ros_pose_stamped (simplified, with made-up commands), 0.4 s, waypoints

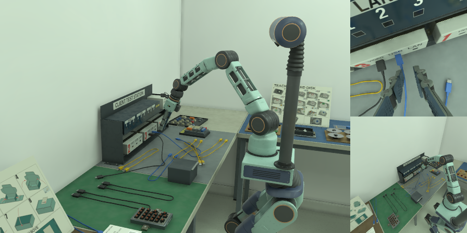R 632 -243 913, 39 -2 -92, -6 -100 0, 25. Base. Camera -80 1624 1536, 31 -91 -27, -95 -33 2
pose: {position: {x: 0.6320, y: -0.2429, z: 0.9131}, orientation: {x: 0.980, y: -0.028, z: 0.199, w: 0.004}}
gripper: {position: 0.0247}
base: {forward: 0.0000, left: 0.0000, turn_left: 0.000}

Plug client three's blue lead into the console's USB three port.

pose: {position: {x: 0.5563, y: -0.3302, z: 0.8717}, orientation: {x: 0.953, y: -0.239, z: 0.182, w: 0.047}}
base: {forward: 0.0001, left: 0.0000, turn_left: 0.000}
